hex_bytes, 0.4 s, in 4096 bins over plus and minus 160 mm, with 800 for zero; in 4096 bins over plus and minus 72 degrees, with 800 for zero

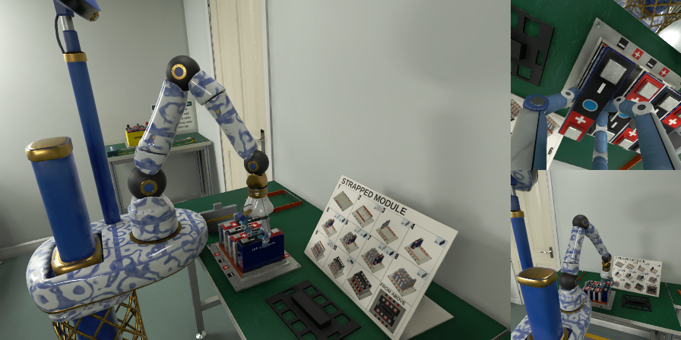R -16 550 894, -1 100 -1, -44 1 90, 30, tips 0 -34 146, 8 16 141, -7 16 140. Base. Camera 665, -2 34 94, 100 6 0

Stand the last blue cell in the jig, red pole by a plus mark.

7FB7F48E480780B800E4B800800800800800800800800800800800800
